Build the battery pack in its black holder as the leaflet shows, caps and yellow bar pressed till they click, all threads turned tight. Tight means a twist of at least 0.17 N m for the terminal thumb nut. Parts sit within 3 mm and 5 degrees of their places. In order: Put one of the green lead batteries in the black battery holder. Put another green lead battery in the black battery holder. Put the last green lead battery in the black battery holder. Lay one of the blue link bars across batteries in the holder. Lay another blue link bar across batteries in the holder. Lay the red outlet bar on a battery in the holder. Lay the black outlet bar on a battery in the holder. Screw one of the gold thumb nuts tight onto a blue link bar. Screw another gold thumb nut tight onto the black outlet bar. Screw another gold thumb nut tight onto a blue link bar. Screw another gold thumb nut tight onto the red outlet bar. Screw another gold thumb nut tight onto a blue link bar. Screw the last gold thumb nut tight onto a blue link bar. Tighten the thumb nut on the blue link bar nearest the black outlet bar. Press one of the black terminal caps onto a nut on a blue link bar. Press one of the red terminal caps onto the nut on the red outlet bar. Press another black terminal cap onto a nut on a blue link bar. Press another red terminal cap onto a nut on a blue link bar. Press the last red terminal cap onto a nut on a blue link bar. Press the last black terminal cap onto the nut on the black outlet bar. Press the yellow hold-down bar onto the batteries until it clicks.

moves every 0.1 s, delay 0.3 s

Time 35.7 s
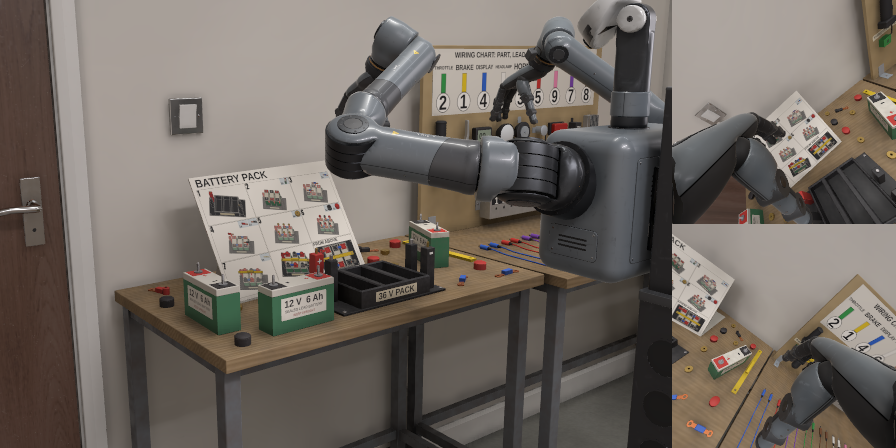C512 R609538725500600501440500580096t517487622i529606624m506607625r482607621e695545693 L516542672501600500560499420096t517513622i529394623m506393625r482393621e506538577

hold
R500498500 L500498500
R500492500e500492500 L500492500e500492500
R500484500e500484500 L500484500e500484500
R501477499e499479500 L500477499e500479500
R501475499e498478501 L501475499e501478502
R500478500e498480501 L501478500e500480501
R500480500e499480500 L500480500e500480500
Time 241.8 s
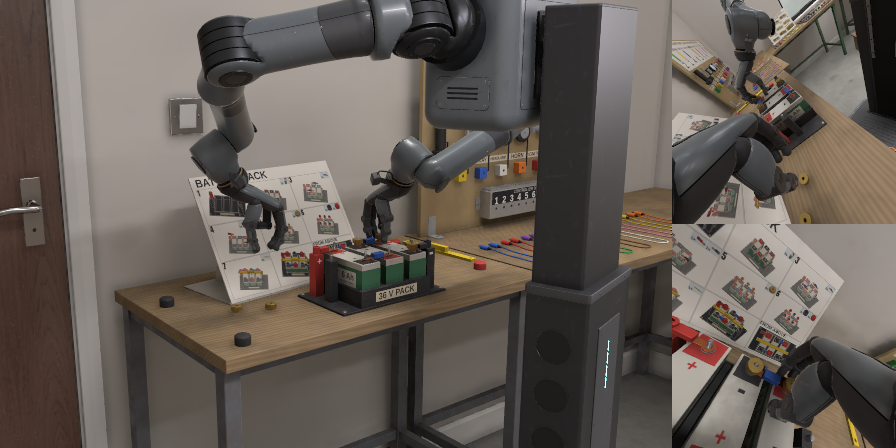C512 R525602687499600501453499588040t518522623i526575625m506582626r485575621e615527704 L462596633500600500421500439025t516474624i525432624m506433624r487460567e460499551

R476500501i500499500 L498501500
R472499489i500501500m500501500e475513497
R472499479t507507500m500501500e473515495
R483498467t508512500e481517492 L498500498
R503500464t505510499e495514491
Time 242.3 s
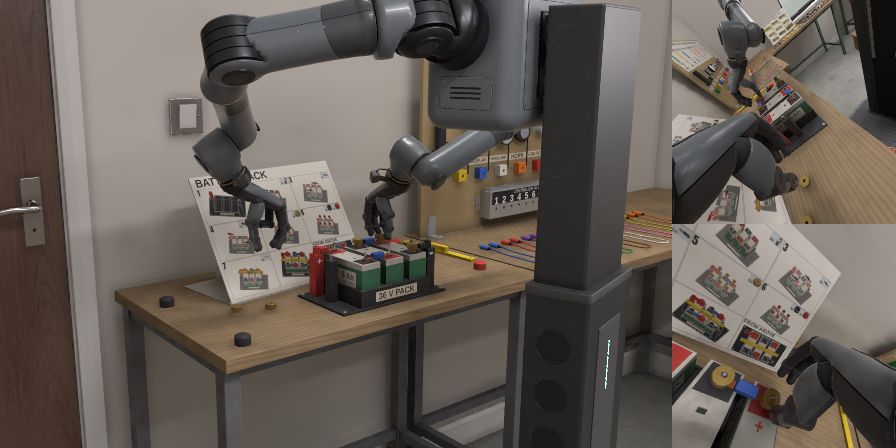C512 R523603697501600500454501589041t511514623i526572624m506572624r485573621e615525706 L463596634500600500420500440025t516474624i525432624m506433624r487460567e460499552

R521500483t501503500e513501497
R532500504t499499500e525488504 L503499501
R538502513e530482506
R533502520m500498500r501490498e526481506 L503499501
R519504533t499499500i500499500m500490498r501492498e514483506 L503498501
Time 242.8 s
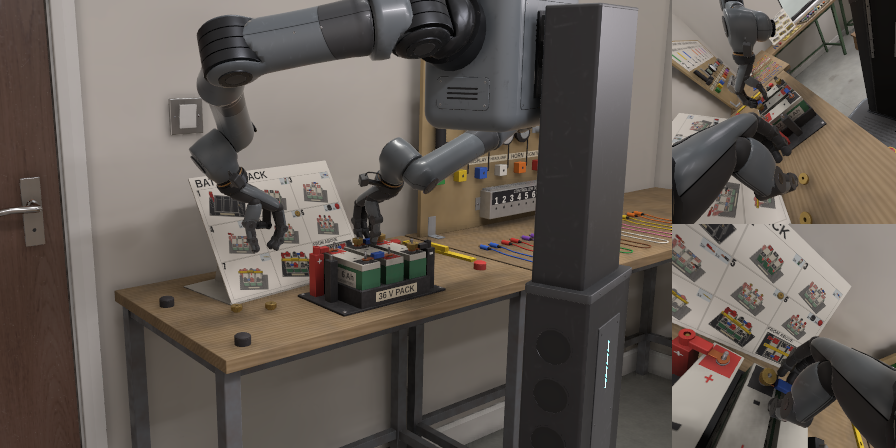C512 R518602684499600500453499588034t519523623i526573624m506574624r484580622e609531703 L462596633500600500420500439025t516474624i525432624m506433624r487460567e460498551

R497502535i499495500m500493499r500499500e498490506
R482499519m500499500
R477500500500500500500r500502501
R480499487500496500500 L496501498
R487499483500491501500t506503501r500501500 L498501497
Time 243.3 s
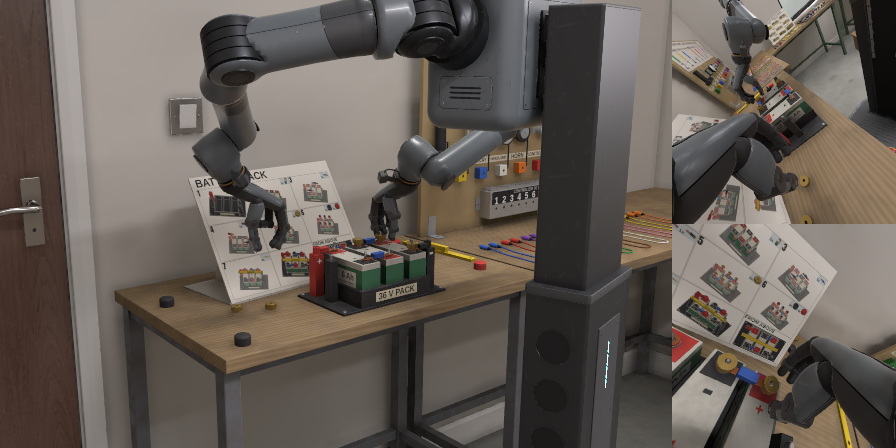C512 R527602696500600500454500589035t517521623i526573625m506572624r485571620e618522706 L464595634500600500420500440025t516474624i525432624m506433624r487460567e460499552

R500498486500486501500t511506501 L499500497
R512500493500482500500t507507500
R511500498500478500500t502503500e516477508
R506500501500478500500t499500500 L502500502
R502499501500487501500t498499500 L501500502
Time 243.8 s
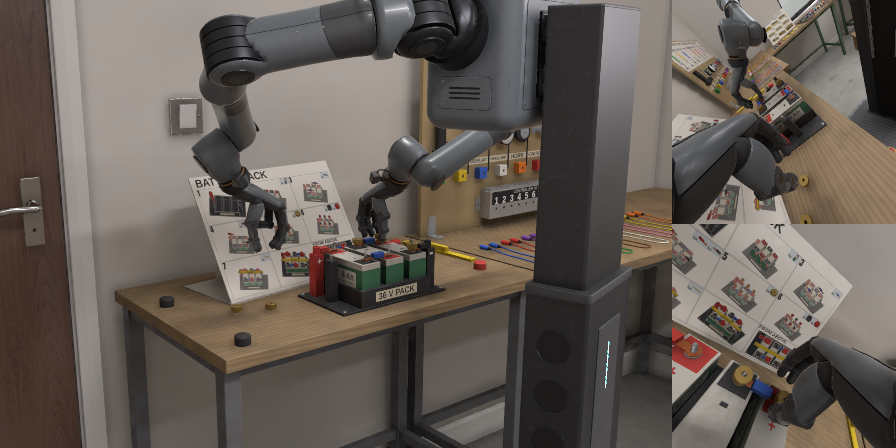C512 R521602692500600500443500582037t516519624i526573625m506573625r485573621e615524707 L463596633500600500420500440025t516474624i525432624m506433624r487460567e460499551

hold
R500499500500499500500
R500500500
hold
Rt499505500i500496500m500496500r500496500
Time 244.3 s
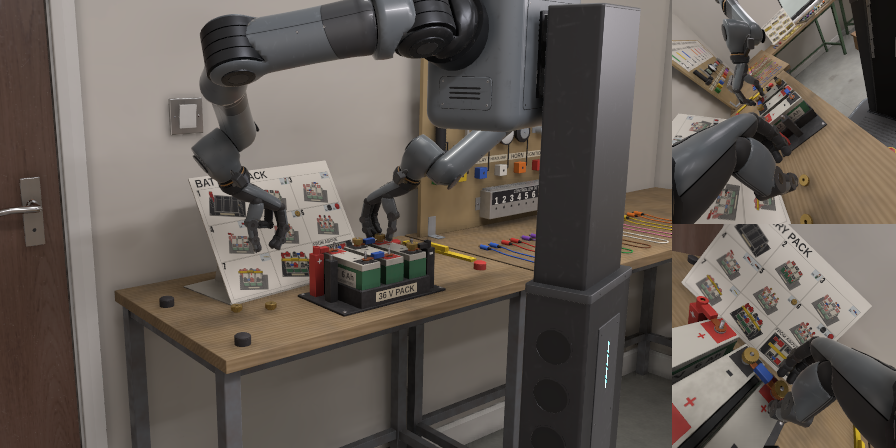C512 R524602692499600500422499563035t517521624i526573625m506573625r485573621e620516709 L463596633500600500420500439025t516474624i525432624m506433624r487460567e460499551

R500500500499501500500i499495500m500495500r500495500
R500501500t500505500i499495500m500495500r500495500
R500500500500501500500t500505500i499494500m500495500r500495500
Rt500505500i499494500m500495500r500495500
R501499499t500505500i499494500m500495500r500495500
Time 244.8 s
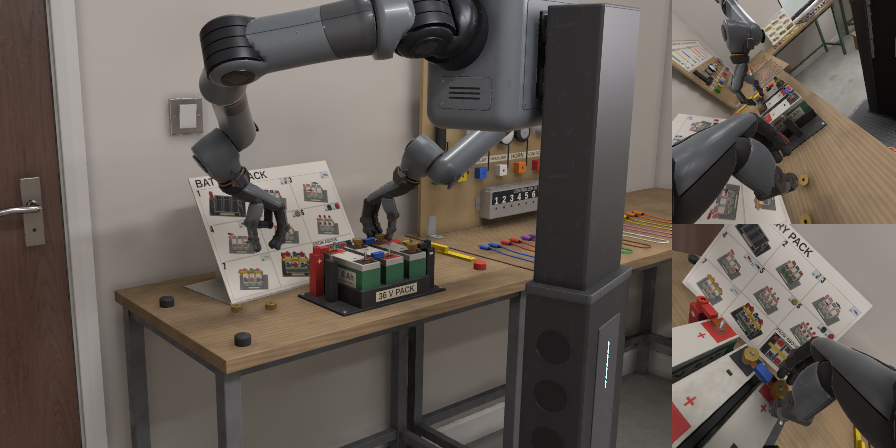C512 R524602692500600500422500563029t517524624i526570625m506569625r485570621e620516709 L463596633500600500420500439025t516474624i525432624m506433624r487460567e460499551

R501500500500501500500t500500499i499494500m500495500r500495500
Ri500499500m500495500r500495500
Rt501505499i500496499m500499500r501493500
R501500499500501500500t502522494i499488496m500497498
Rt504533488i499482493m500494496
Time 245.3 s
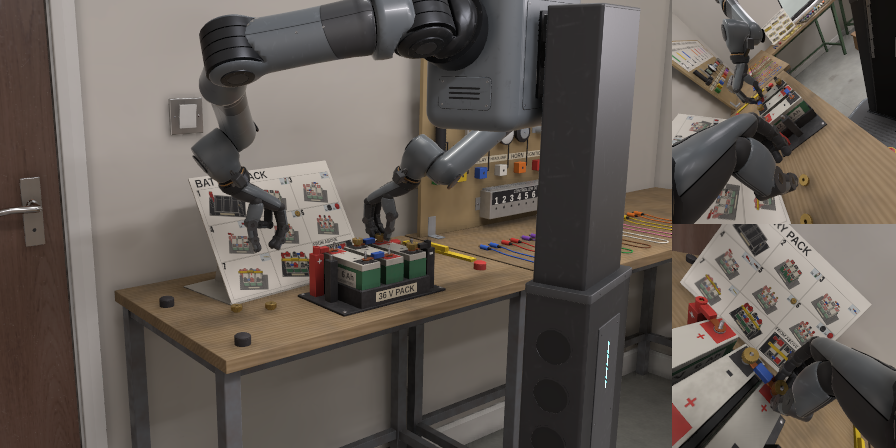C512 R524602692500600500423500564018t517528624i525563626m506563625r486563621e620516709 L463596633500600500420500439025t516474624i525432624m506433624r487460567e460499551

Rt503530488m500492496
R500500501500501500500t504531487i498479492m500491496
R500500501500504500500t505534484i498477490m500490495
R500500501500509500500t505537482i498475489m500489495
R500500501500518499500
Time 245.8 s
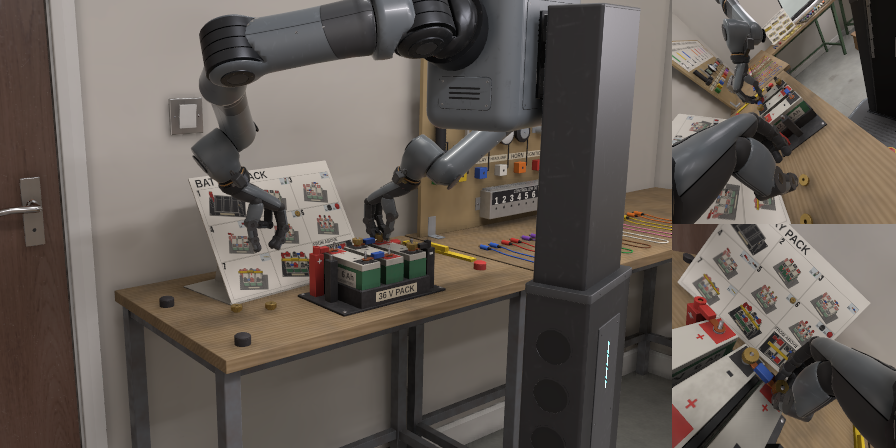C512 R524602691500600500424500565014t517532623i525563625m506562624r487556621e620517709 L463596633500600500420500439025t516474624i525432624m506433624r487460567e460499551

R500500501500525499500i498475489m500488495
R501500502501529500500t508533485i498478491m500489496e486522491
R502500502501531500500t509528489i498482493m500490496
R503500502500532499500t512531486i498481492m500489495
R503500501500529499500t513535483i498479490m500487494e483521488
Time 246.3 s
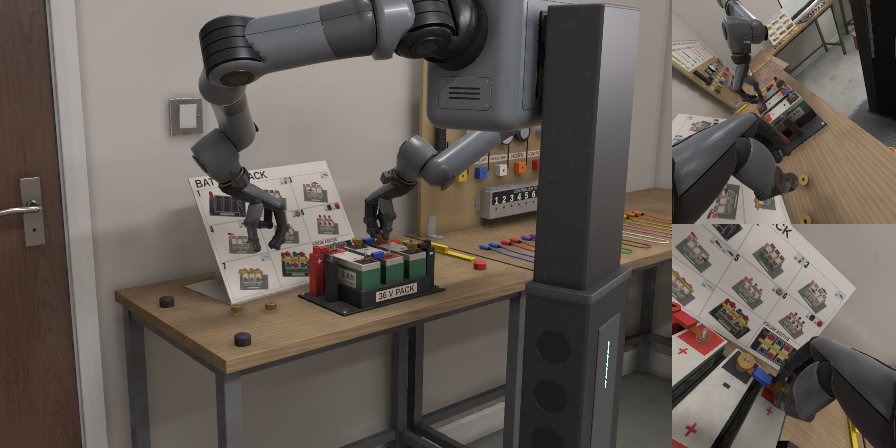C512 R524602691500600499443501582013t512532623i525561625m506562624r487556621e617523706 L463596633500600500420500439025t516474624i525432624m506433624r487460567e460499551

R504500501500524499500t514537482i498477490
R504500501500518499500m500486494 L502499501
R505500501501510499500i498478490
Rt515537481m500486493
R505500500500502499500
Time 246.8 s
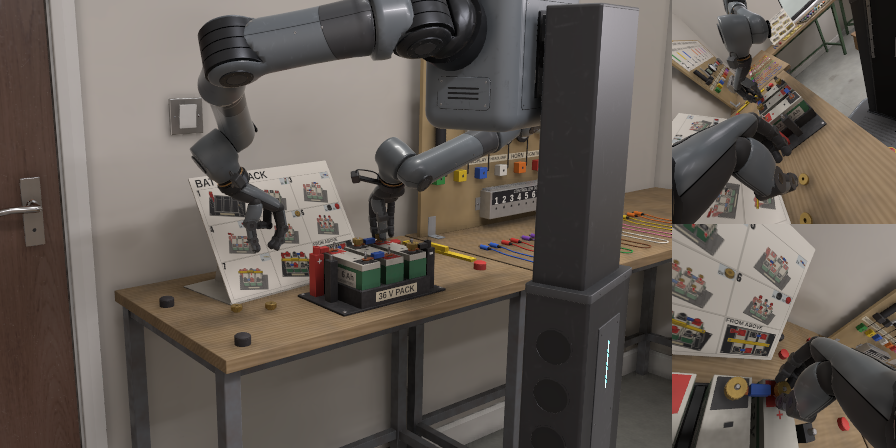C512 R523602691499600499492501600012t511533622i525560624m506563625r487556621e609534700 L463596633500600500420500439025t516474624i525432624m506433624r487460567e460499551

Rt516538481
hold
Rt512526490i499485494m500490496
R505501501t503506498i500496499m500498499 L501499499
Rt500499500i500501500m500501500r500501500
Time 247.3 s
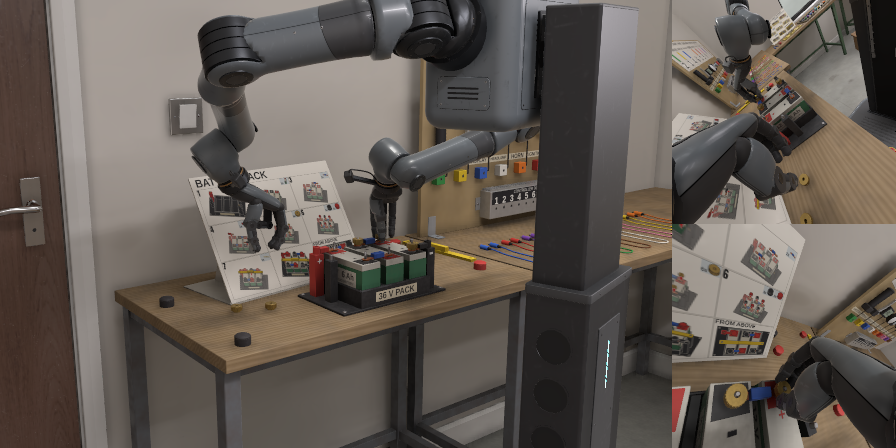C512 R523602691500600500501500600012t510533622i525560624m506563624r487556621e607536699 L463596633500600500420500439025t516474624i525432624m506433624r487460567e460499551

R505500500t500499500i500501500m500502500r500502500
Rt500499500i500501500r500503500
Rt500499499i500501499m500503500r500503500
Rt501493500i500505499m500507500r499509500
R499499499t504489500i501511499m500511500r499515500
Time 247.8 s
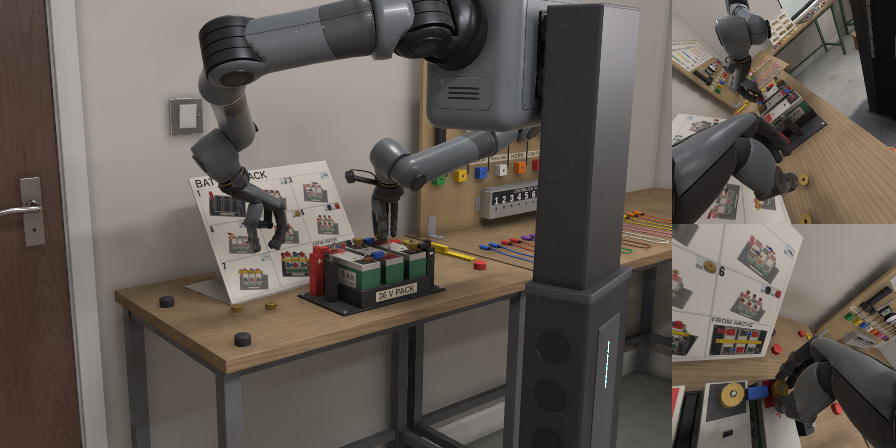C512 R525602692500600500502500600018t511530623i525564625m506565624r487557621e608536699 L463596633500600500420500440025t516474624i525432624m506433624r487460567e460499551

Rt504491501m500507500 L500500499
R499499500t504495501i501505500r499508500
R499496501500499501500m500499500
R500485503t502500500
R501479511500497500500 L500500501
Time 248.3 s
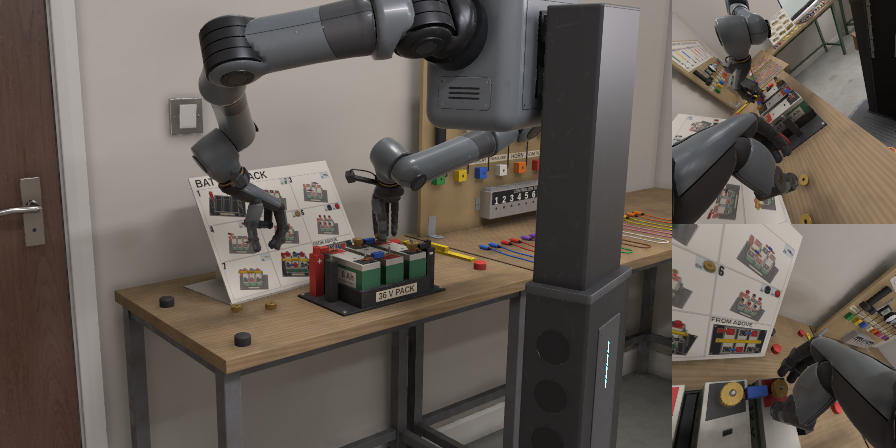C512 R525602692500600500502500600038t514520623i526574624m506575625r485572621e608537699 L463596633500600500420500440025t516474624i525432624m506433624r487460567e460499551

R501488532500492499500e512477516
R501500551500487500500e517469519
R501508561500482500500
R499513563499480500500
R493514562499478501500
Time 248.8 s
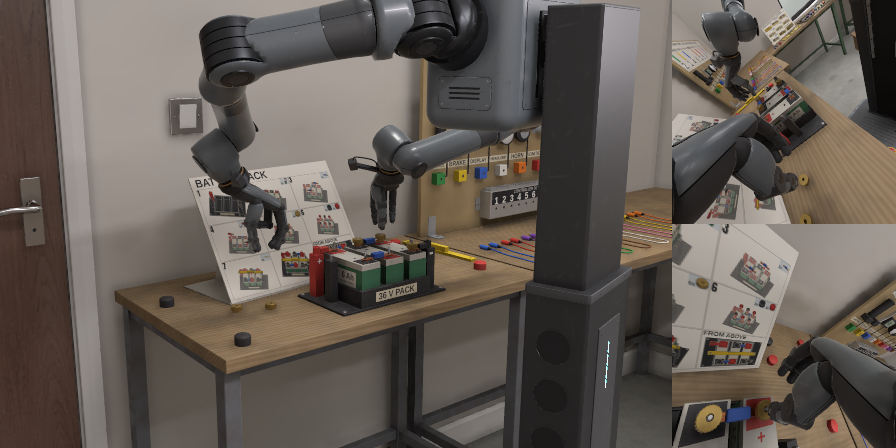C512 R524596701500600500492500600038t517519623i526574624m506574625r485574621e611531703 L463596633500600500420500439025t516474624i525432624m506433624r487460567e460499551

R486513560500477501500
R479513558501477501500e486491507
R473515556500478501500e475497506
R469516552500480501500e466503503
R469517547500482501500e458505500 L500500500
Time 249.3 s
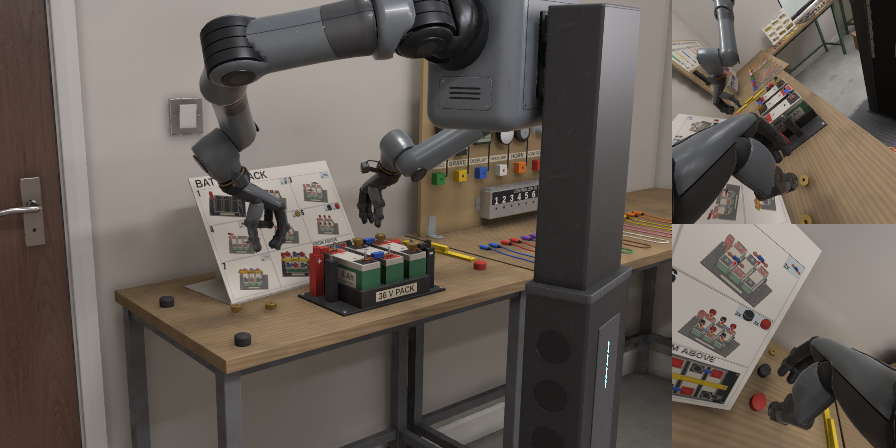C512 R520604735501600499454501589038t517519623i526574624m506574625r485574621e616519709 L463596633500600500420500439025t516474624i525432624m506433624r487460567e460499551

R473518538500485501500
R479520528501489502500
R487522516501493501500
R494520507501496501500
R498512503
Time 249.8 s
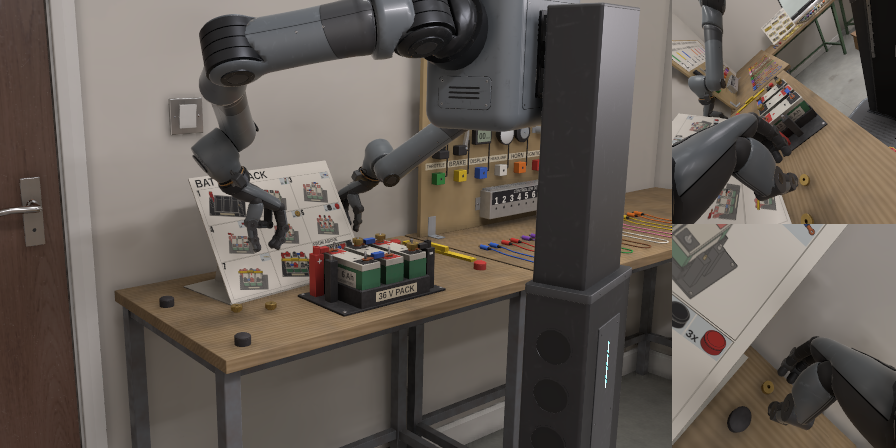C512 R504613760501600499427502568038t517519623i526574624m506574625r485574621e595519710 L463596634500600500420500439025t516474624i525432624m506433624r487460567e460499551

R500504501501500500500
R500500500
hold
R499502499
R499508499
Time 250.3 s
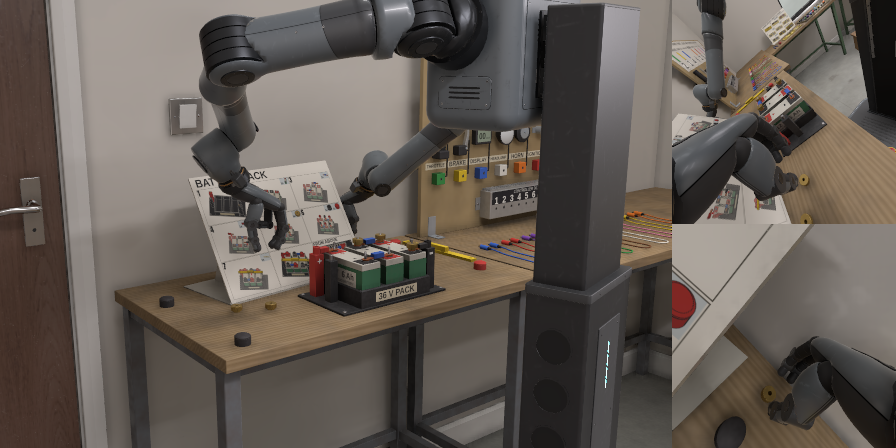C512 R502620763500600500424500564038t517519623i526574624m506574625r485574621e585524706 L463596633500600500420500439025t516474624i525432624m506433624r487460567e460499551

R499513500
R499517500
R499517500
R500513500
R500508500
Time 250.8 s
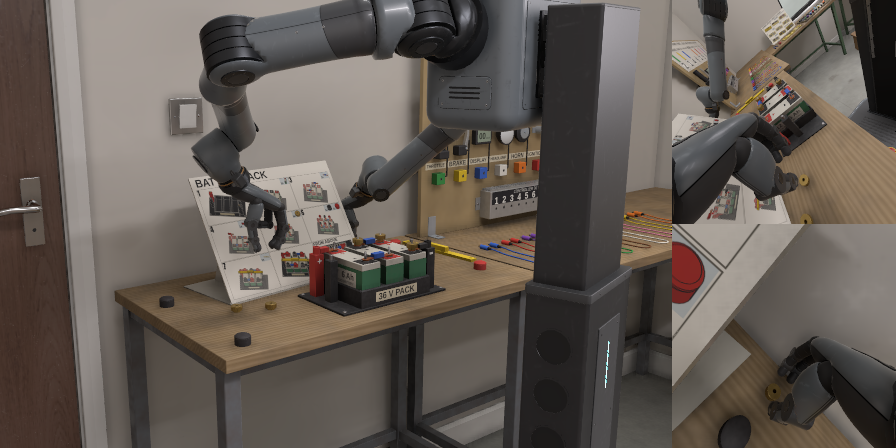C512 R501624763500600500424500564038t517519623i526574624m506574625r485574621e582526704 L463596633500600500420500439025t516474624i525432624m506433624r487460567e460499551

R500504500
hold
Rm500501500
hold
R500502501t500503500i500497500m500496500r500496500
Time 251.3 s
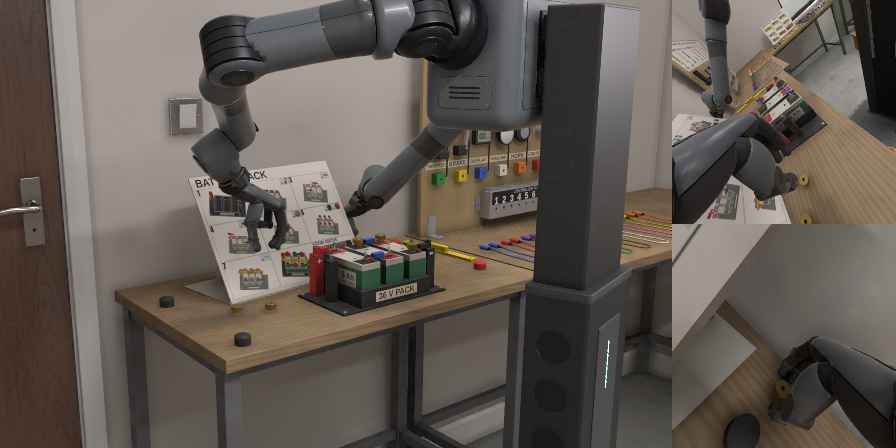C512 R501629763500600500424500564038t517519623i526574624m506573624r485574621e575529699 L463596633500600500420500439025t516474624i525432624m506433624r487460567e460499551

R500502503t500504500i500496500r500495500
R499501505m500495500r500495500
Rt500504500i500496500m500495500r500495500
Rt500504500i500497500m500495500r500495500
Ri500496500m500495500r500495500
Rt500505500m500495500r500494500
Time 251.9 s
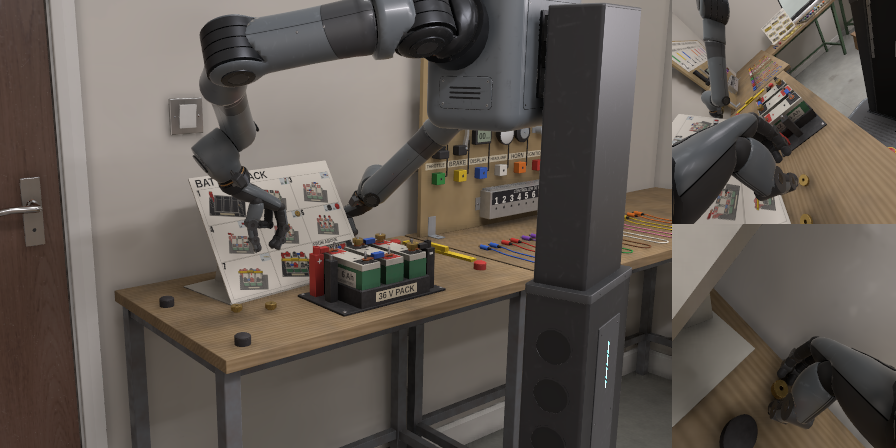C512 R501629764500600500424500564032t517521623i526570624m506569624r485569621e572529698 L463596633500600500420500439025t516474624i525432624m506433624r487460567e460499551

Rt500505500i500497500m500495500r500494500
Rt500505500i500497500m500495500r501494500
Rt500506500i500497500m500495500r501494500
Rt500506500i500496500m500495500r501494500
Rt500507499i500496500m500495500r501494500
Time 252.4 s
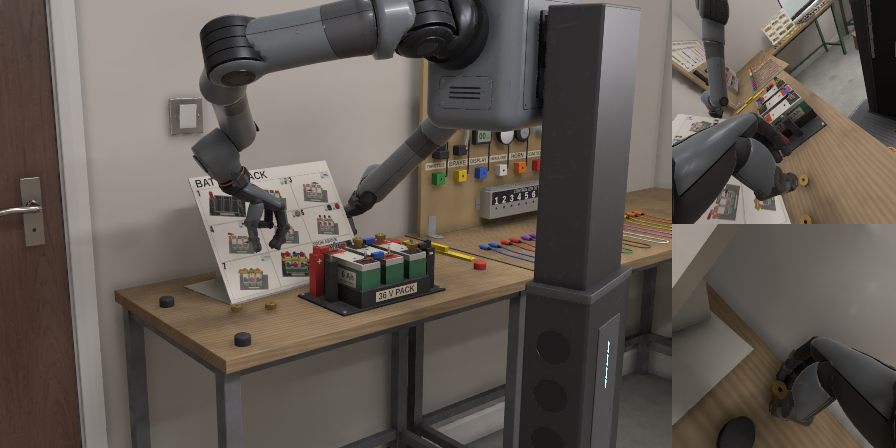C512 R501629764500600500423500564023t517524624i525566624m506562624r486561621e571529697 L463596633500600500420500439025t516474624i525432624m506433624r487460567e460499551

Rt500503499i500498500m500495500
Rt500507499i500499500m500499500r500501499
R500498501t501512498i500497499m500499499
R501489500t502517496i500494498m500498498r500502500e521489518
R504480497500501500500t501511497i500495498e534483526
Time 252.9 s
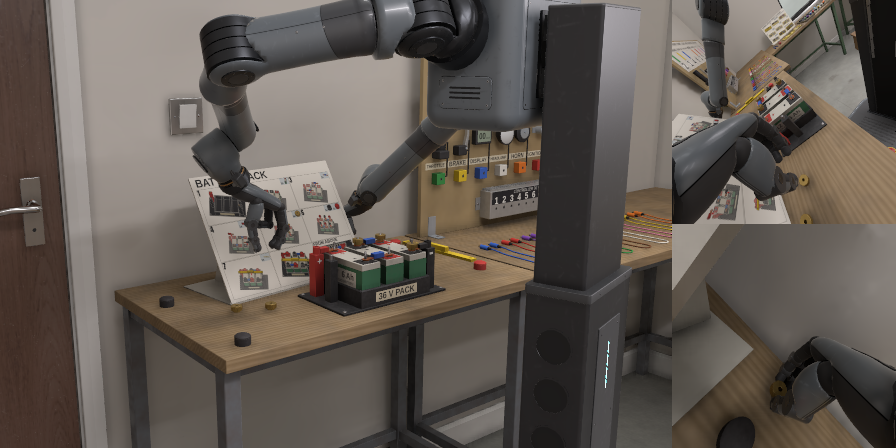C512 R501629764500600500423500564016t517526624i525562625m506555625r487552621e571529697 L463596633500600500420500439025t516474624i525432624m506433624r487460567e460499551

R513478486i499494498e549486524
R520478476499502501500t501510497i499493497m500495497
R526477469500503501500t502512497i499492498
R531478461500504500500t502513497
R534480456500504500500
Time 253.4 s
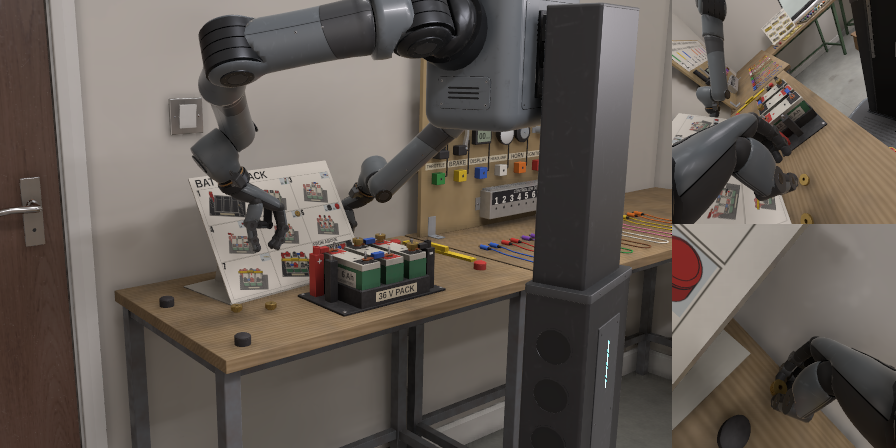C512 R503623761501600500424501565014t516529624i525563625m506557625r487554621e585524706 L463596634500600500420500439025t516474624i525432624m506433624r487460567e460499551

R536481455499505500500e549484500
R536482455499505500500e542481499
R535483454499505500500e537481497
R528482451499506500500
R518480447499506499500
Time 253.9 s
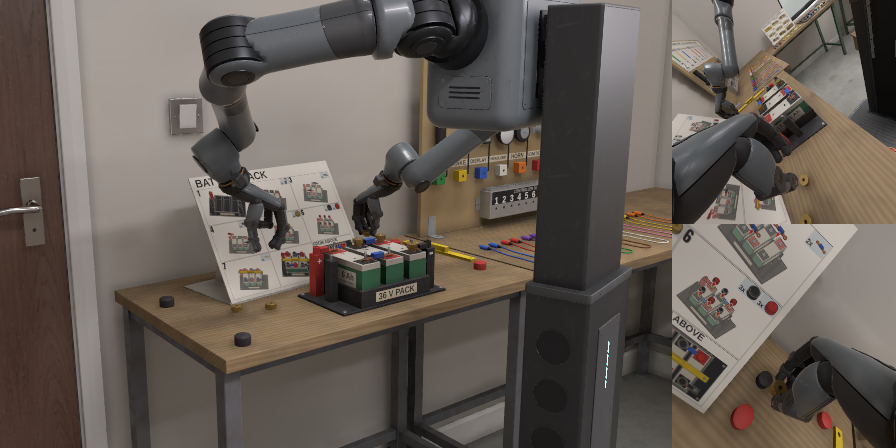C512 R521611741500600501430500571014t517530624i525563625m506556624r487554621e616518709 L463596633500600500420500440025t516474624i525432624m506433624r487460567e460499551

R503479446499506499500
R487480448500506499500
R473481451500506499500e477524499
R464482454499506499500e464529499
R459483457499506499500e457533496
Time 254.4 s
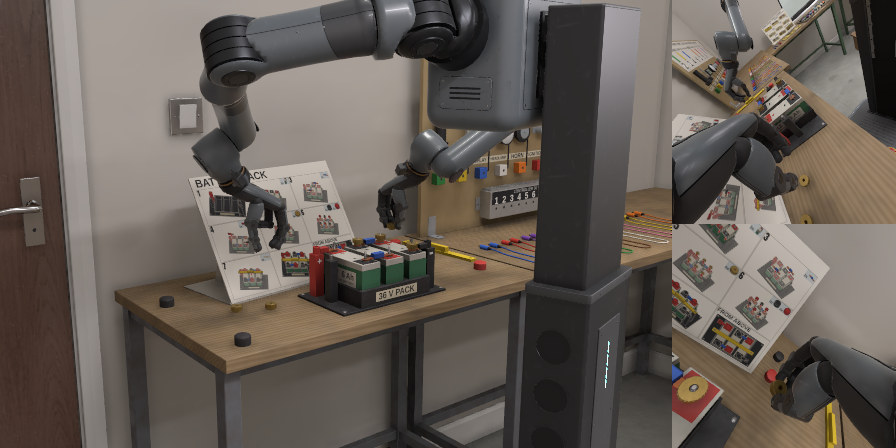C512 R533600714499600500438499579014t517530624i525563625m506556624r487554621e629512707 L463596633500600500420500439025t516474624i525432624m506433624r487460567e460499551

R458483458499506499500e452533492
R459485459500505500500e449529488
R461489460500504500500e449525484
R466498465500503500500e455521482
R472510472500503500500e464517481
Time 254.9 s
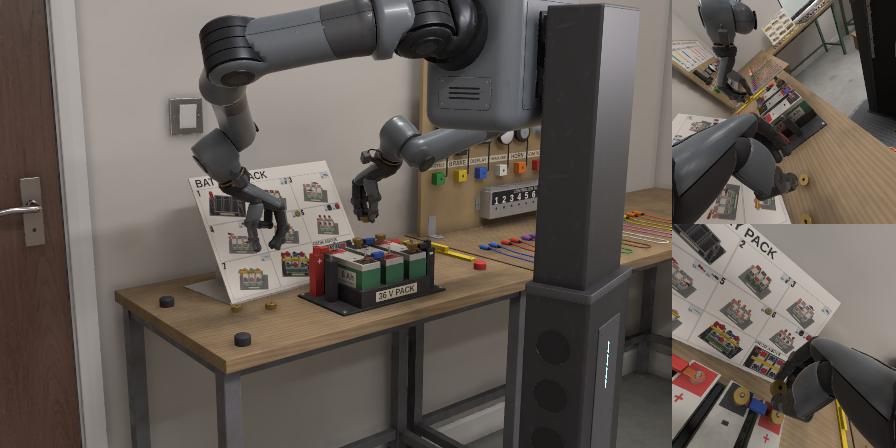C512 R514590689500600500448500585014t517530624i525563625m506556624r487554621e610528705 L463596633500600500420500439025t516474624i525432624m506433624r487460567e460499551

R482519481500502500500e476512484
R492522491
R499517498
R501508500
Rt502511497
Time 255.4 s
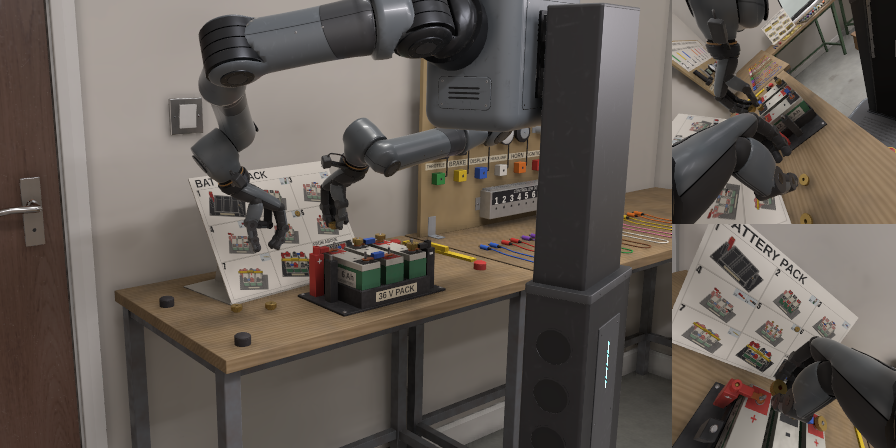C512 R497592672500600500454500589014t517530624i525563625m506556624r487554621e588539695 L463596633500600500420500439025t516474624i525432624m506433624r487460567e460499551

Rt502508498i499494498m500497499
R500500500500501500500
Rt501509498
hold
R501500500
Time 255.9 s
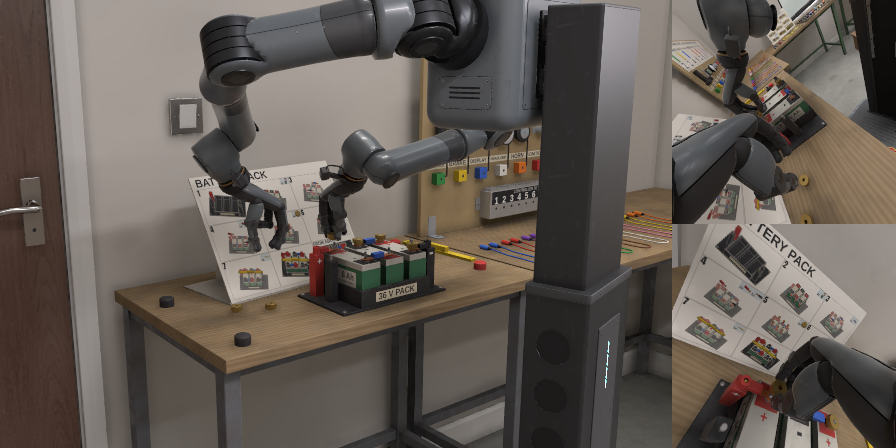C512 R497596671500600500454500589014t517529624i525563625m506556624r487554621e588540694 L463596633500600500420500439025t516474624i525432624m506433624r487460567e460499551

R503501501
R503503501
R502504501
R501505501
R500505500
